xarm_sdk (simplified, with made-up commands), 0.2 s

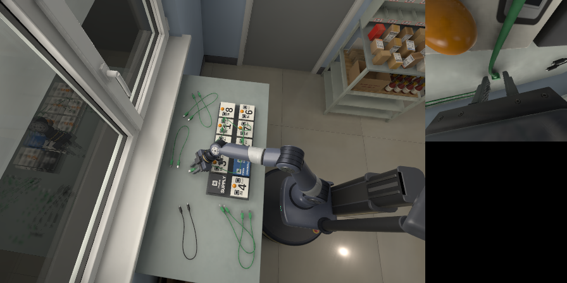R 708 -39 801, 57 35 -74, -42 90 11, 31. Base. Camera 559 245 1935, 5 -38 -93, -99 -13 -1
arm.set_servo_cartesian([708.3, -38.7, 801.0, 171.8, 41.3, -160.7])
arm.set_gripper_position(240)
base.move(0.0, 0.0, 0.0)

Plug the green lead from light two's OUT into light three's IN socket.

arm.set_servo_cartesian([708.0, -39.4, 801.0, 171.8, 41.3, -160.7])
arm.set_gripper_position(14)
